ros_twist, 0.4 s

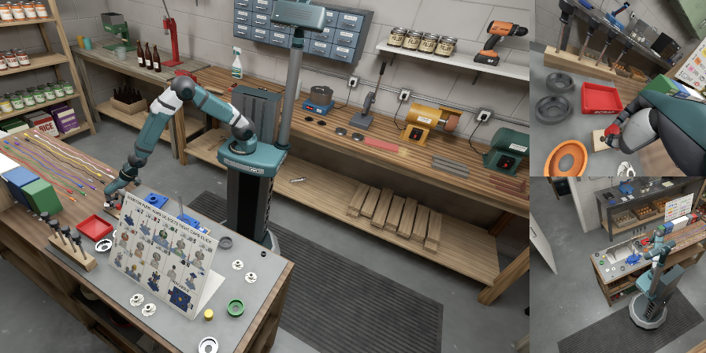R 514 -387 88, 8 7 -99, 64 -77 0, 7, tips 15 32 124, 15 63 125, 7 44 69. Base. Camera 1166 457 1008, -76 -22 -61, -35 93 9

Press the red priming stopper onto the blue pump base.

twist: {linear: {x: -0.007, y: 0.158, z: 0.174}, angular: {x: 0.00, y: -0.01, z: 0.21}}
gripper: {position: 0.000}
thumb: {thumb_x: 0.002, thumb_y: 0.003, thumb_z: -0.002}
index: {index_x: 0.000, index_y: 0.000, index_z: 0.000}
middle: {middle_x: 0.000, middle_y: 0.000, middle_z: -0.010}
cmd_vel: {linear: {x: 0.000, y: 0.000}, angular: {z: 0.000}}
